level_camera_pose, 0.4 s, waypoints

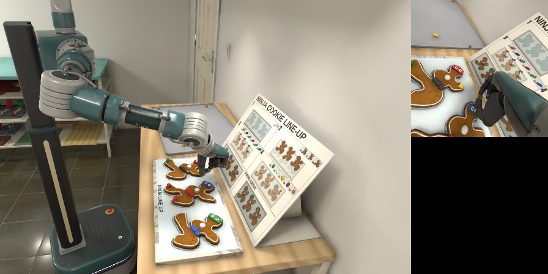R 36 497 707, 0 100 1, 61 0 79, 2, tips 17 34 107, 18 57 108, 7 44 64, -10 43 58, -21 42 52. Base. Camera 554, 2 46 89, 100 -5 0
R509624427500600501561500579002t500500500i500500500m500500500r500500500l500500500 B500500500

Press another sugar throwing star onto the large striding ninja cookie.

R512629409500600500554500584000t500502499i501497498m500500502r500499502l500499502
